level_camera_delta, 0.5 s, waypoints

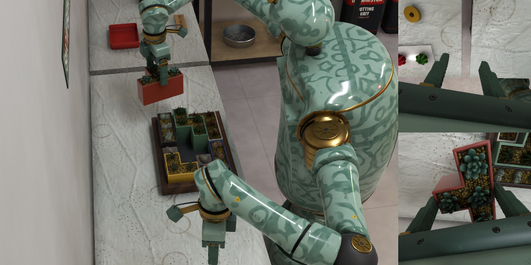R -127 1020 1437, 0 100 0, 47 0 -88, 90. L 34 1018 773, 0 100 0, 6 0 100, 51. Base. Camera 1191, 0 66 75, 100 0 0

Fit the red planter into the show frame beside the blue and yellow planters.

R553465401499598499486 L500500500 B500500500
